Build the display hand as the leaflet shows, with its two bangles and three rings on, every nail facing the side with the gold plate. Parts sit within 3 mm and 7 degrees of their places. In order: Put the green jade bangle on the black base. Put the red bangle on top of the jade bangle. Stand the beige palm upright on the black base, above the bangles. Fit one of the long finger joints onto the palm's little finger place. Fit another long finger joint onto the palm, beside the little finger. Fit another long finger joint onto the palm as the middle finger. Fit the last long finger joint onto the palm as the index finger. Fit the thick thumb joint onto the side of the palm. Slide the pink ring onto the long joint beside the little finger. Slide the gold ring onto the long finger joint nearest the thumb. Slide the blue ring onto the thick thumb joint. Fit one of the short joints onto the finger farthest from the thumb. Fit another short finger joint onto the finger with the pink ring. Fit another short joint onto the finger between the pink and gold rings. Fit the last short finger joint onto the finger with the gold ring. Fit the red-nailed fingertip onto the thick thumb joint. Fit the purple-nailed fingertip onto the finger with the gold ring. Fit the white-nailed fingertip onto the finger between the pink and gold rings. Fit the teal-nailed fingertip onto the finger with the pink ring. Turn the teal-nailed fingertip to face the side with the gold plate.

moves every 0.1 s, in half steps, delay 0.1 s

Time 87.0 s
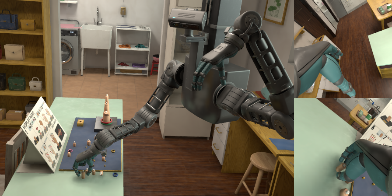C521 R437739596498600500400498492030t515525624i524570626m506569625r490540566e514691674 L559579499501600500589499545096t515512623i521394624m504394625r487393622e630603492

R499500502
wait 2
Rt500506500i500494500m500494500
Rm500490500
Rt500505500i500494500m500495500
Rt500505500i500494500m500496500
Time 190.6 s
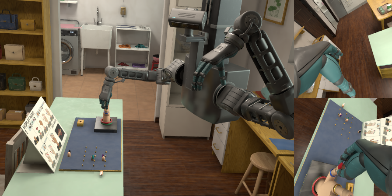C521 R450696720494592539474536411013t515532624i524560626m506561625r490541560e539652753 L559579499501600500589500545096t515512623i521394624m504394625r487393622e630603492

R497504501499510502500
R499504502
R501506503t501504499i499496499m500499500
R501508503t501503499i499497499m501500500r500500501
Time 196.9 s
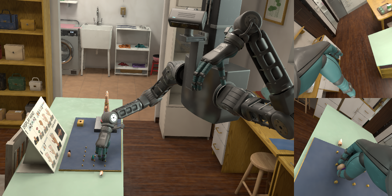C521 R457738636498600495475494403014t515532624i524560626m506562625r490540566e523679727 L559579499501600500589500545096t515512623i521394624m504394625r487393622e630603492

Rt500505499i499497499m500497499r500500499
Rt501509497i499494498m500496498r500500497
Rt501510497m500495498
R500492500i499494498m500495498r500500497
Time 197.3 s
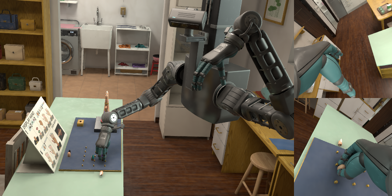C521 R457738636498600495475494403010t515534624i524558625m506560625r490540564e523679727 L559579499501600500589499545096t515512623i521394624m504394625r487393622e630603492

R500478500r500500497
R496460510500508500500
R490438527500522500500i499495499r500501497
R482426550502534501500e522476540
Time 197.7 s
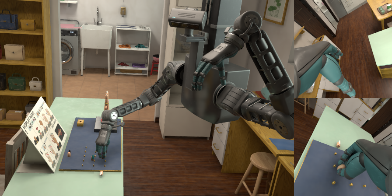C521 R456732637497600495471494405009t515534624i524557625m506560625r490540561e523676730 L559579499501600500589500545096t515512623i521394624m504394625r487393622e630603492

R469420571502544501500i499496499r500501497
R458422585501552503500t500507498m500496499r500501497
R449428591501556503500t500506498i499497499m500497499
R449434591502556504500i500497499r500501499e530492516
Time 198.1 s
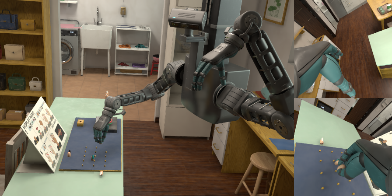C521 R449715653494600497440494420010t515534624i523557625m506560625r490542557e529670739 L559579499500600500589500545096t515512623i521394624m504394625r487393622e630603492

R452438590503558502500t501505499i500498499
R460444589503560502500m500498499r500500501
R466446587502560504500
R477448585502560504500t500505499
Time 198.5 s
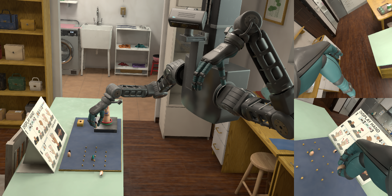C521 R439702673492600501412493453010t515533624i524557625m506560625r490542557e534671740 L559579499500600500589500545096t515512623i521394624m504394625r487393622e630603492

R488450582502560504500t500504499r500500501
R501452581503560502500
R512452581503560502500r500500501
R522454580503560502500
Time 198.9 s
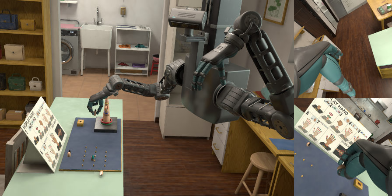C521 R438689693491599506400491501010t515533624i524557625m506560625r490542558e538673738 L559579499501600500589500545096t515512623i521394624m504394625r487393622e630603492

R529454582503558502500r500500501
R535454586503558502500
R539454591503560502500i500498500
R536458596502558501500
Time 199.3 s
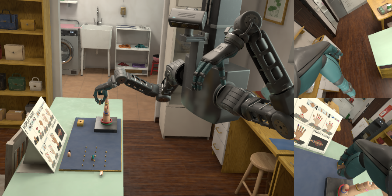C521 R444680710492599511408488538010t515533624i524557625m506560625r490542559e541675737 L559579499501600500589500545096t515512623i521394624m504394625r487393622e630603492

R526462601502552501500e498496503
R515474588503542499500t500503499i499499499m500499500r500499501e497492508
R505494563503528499500t500502499e500496504
R499506535501514498500r500499502
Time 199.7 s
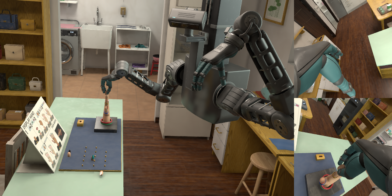C521 R449673730495599514427487567011t515533624i524557625m506560625r490542559e542675738 L559579499501600500589500545096t515512623i521394624m504394625r487393622e630603492

R500506514501506498500t501503499m500498499
Rt501507498i500497499m500496498r500501500
Rt501509498i499496499r500501498
Rt501510497m500495498r500501497
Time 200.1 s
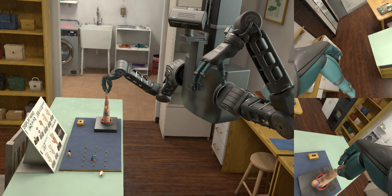C521 R449674733496599514430487570010t515534624i524557625m506560625r490542560e542675738 L559579499501600500589499545096t515512623i521394624m504394625r487393622e630603492

R499502497i499495498
R496504495504498500500r500501497
R496506495t501507498
R499506497i499496499
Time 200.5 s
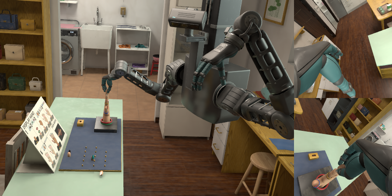C521 R448674732496599516430485569009t515534624i524557625m506560625r490543557e542675738 L559579499501600500589500545096t515512623i521394624m504394625r487393622e630603492

R500508500
R500508500
R500510500m499496499
R499512502
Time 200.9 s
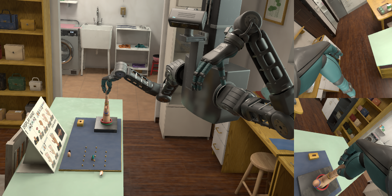C521 R448676732496599517429485569009t516534624i524557625m506560625r490543556e543675738 L559579499501600500589500545096t515512623i521394624m504394625r487393622e630603492

R499512502t500507499i500497499
R500510500t500506499m500497499
R500506500
Rt500504499i499498500m500498499r500500501
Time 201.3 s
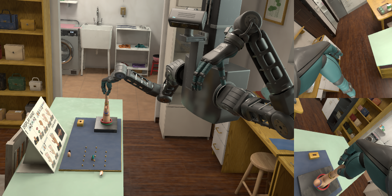C521 R448678732495599517430485569009t516534624i524557625m506560625r490543556e543676737 L559579499501600500589500545096t515512623i521394624m504394625r487393622e630603492

Rt500502499i499499500m500499499r500499502
Rt500501499r500499503
Ri500500499r500499504
R500502500500502500500
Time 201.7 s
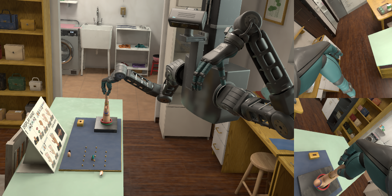C521 R448678732496599517430485569011t515533624i524557625m506560625r490542560e544676737 L559579499501600500589500545096t515512623i521394624m504394625r487393622e630603492

R500502500499506502500t500506498i500498499m500498499
R500502500499506502500t500510498i499496499m500496499r500500499
Rt500507498i499497499m500497499r500501497
Rm500496499
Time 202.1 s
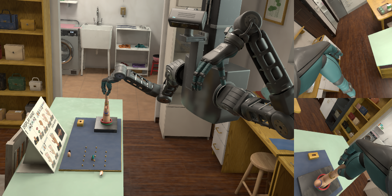C521 R448678732495599516432485572009t515534624i524557625m506560625r490542559e543676737 L559579499501600500589500545096t515512623i521394624m504394625r487393622e630603492

Rt501507498i499496499m500495498r500501497
Rt501508498
Rt500504499i500498499m500498499r500500499
Rt500501500i500501500m500501500r500500501
Rt500498500i500503500m500503500
Rt500496500i500504500m500504500
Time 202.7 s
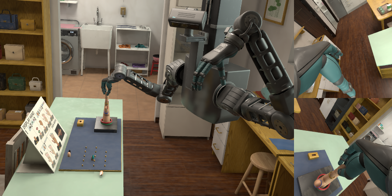C521 R448678732495599516432485572011t515534624i524558625m506561625r490543557e543676737 L559579499501600500589500545096t515512623i521394624m504394625r487393622e630603492

Rt500491500i500511500m500508500r500499503
Rr500499505
Rr500498506
hold
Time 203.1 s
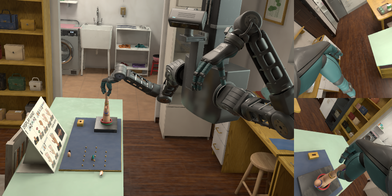C521 R448679732495599516432485572028t515525624i524568625m506569625r490542561e543676737 L559579499501600500589499545096t515512623i521394624m504394625r487393622e630603492

R500494500m501500500r500499503
R501484498
R500472496
R499460494r500500501
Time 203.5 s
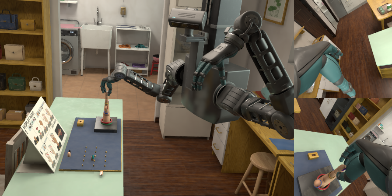C521 R448675732495599516432485572030t515524624i524569625m507569625r490540565e541675737 L559579499501600500589499545096t515512623i521394624m504394625r487393622e630603492

R499456494e475484510
R499462497e476484511
R499474497
hold
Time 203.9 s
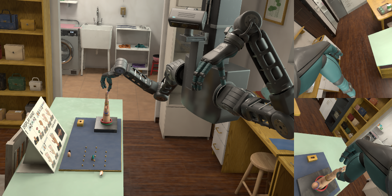C521 R448668731495599516432485572030t515524624i524569625m507569625r490540566e537673739 L559579499501600500589499545096t515512623i521394624m504394625r487393622e630603492

R500498500
hold
hold
hold
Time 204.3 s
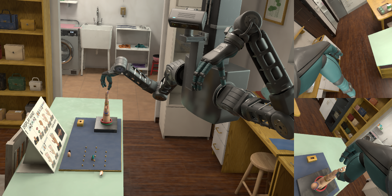C521 R448667731495599516432485572030t515524624i524569625m507569625r490540566e536673739 L559579499501600500589500545096t515512623i521394624m504394625r487393622e630603492

Rt500500501
Rt500496502i499506502m499496498
Rt500485502i497517503m498484487
Rt500474501i495526501m499475468
Rt501471498i494525498m500482463
